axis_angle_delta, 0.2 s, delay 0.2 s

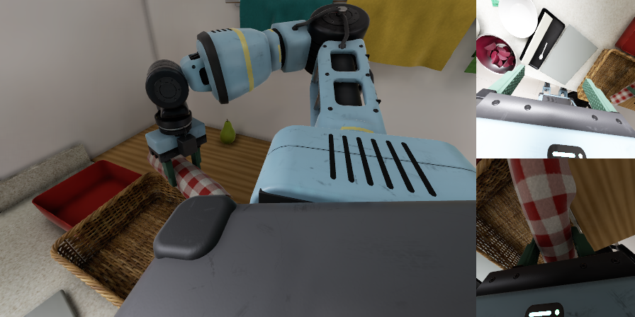R 344 -406 1070, 0 0 -100, -46 -89 0, 56. L 484 123 1354, 0 0 -100, 0 -100 0, 110. Base. Head -72 36. Camera 108 -83 1391, 25 -77 -59, -95 -31 0

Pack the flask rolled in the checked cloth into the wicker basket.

right position: -1.7 4.7 -0.9; rotation: -0.18 0.08 0.98 13.7; gripper: 4.6
left position: 0.0 0.0 0.0
base: 0.0 0.0 0.0
